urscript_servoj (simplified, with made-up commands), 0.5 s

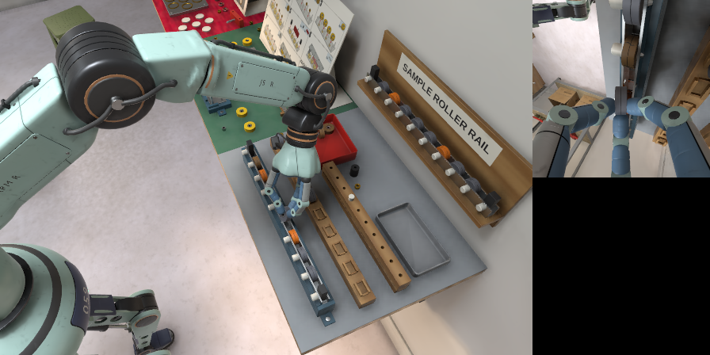R joints -5 50 66 -21 80 39, 529 -42 107, -35 -37 -86, 87 -47 -15, 9, tips 0 -14 146, 11 7 146, -9 5 145. Torso joints 272. Base. Camera 363 -402 778, 19 55 -81, 92 -39 -5
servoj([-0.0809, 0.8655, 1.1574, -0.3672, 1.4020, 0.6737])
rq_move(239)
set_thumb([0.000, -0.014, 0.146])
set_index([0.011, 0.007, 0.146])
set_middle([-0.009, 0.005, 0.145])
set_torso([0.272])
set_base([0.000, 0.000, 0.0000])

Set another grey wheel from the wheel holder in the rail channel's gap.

servoj([-0.0818, 0.8844, 1.1449, -0.3668, 1.3911, 0.6909])
rq_move(255)
set_thumb([0.001, -0.005, 0.142])
set_index([0.001, -0.004, 0.140])
set_middle([-0.007, 0.003, 0.144])
set_base([0.000, 0.000, 0.0003])
